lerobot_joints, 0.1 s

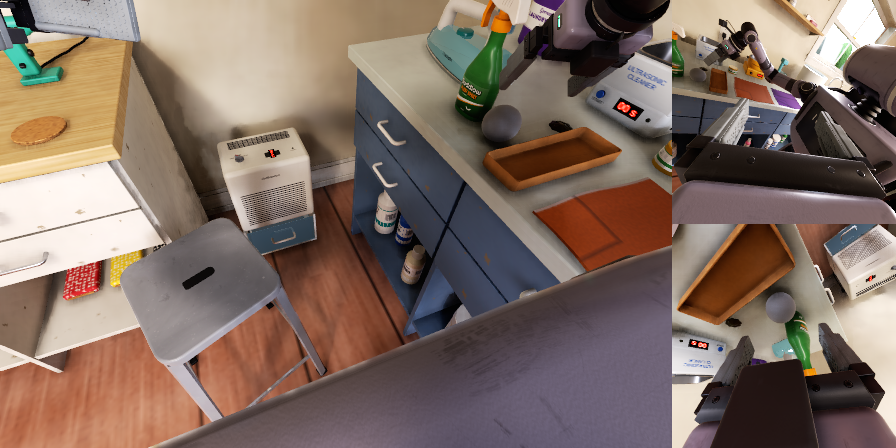R joints 40 69 -10 109 -120 102 43, 460 -481 1025, 49 -18 -85, 43 90 6, 94. L joints 66 25 -33 89 -42 82 -29, 393 52 1184, -45 -89 -7, -86 41 31, 94. Torso joints 329. Head -21 50. Camera 130 -27 1248, 60 -23 -77, -35 -94 0
{"right_j1.pos": 40.4, "right_j2.pos": 68.7, "right_j3.pos": -9.5, "right_j4.pos": 108.5, "right_j5.pos": -119.6, "right_j6.pos": 101.6, "right_j7.pos": 43.0, "right_grip.pos": 100, "left_j1.pos": 66.4, "left_j2.pos": 25.3, "left_j3.pos": -33.1, "left_j4.pos": 89.0, "left_j5.pos": -42.5, "left_j6.pos": 82.4, "left_j7.pos": -28.9, "left_grip.pos": 100, "t1.pos": 328.7, "pan.pos": -20.6, "tilt.pos": 50.0}

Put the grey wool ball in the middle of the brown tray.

{"right_j1.pos": 44.4, "right_j2.pos": 64.8, "right_j3.pos": -16.1, "right_j4.pos": 101.9, "right_j5.pos": -124.0, "right_j6.pos": 104.3, "right_j7.pos": 42.7, "right_grip.pos": 100, "left_j1.pos": 66.4, "left_j2.pos": 25.3, "left_j3.pos": -33.1, "left_j4.pos": 89.0, "left_j5.pos": -42.5, "left_j6.pos": 82.5, "left_j7.pos": -28.9, "left_grip.pos": 100, "t1.pos": 328.8, "pan.pos": -20.6, "tilt.pos": 50.0}
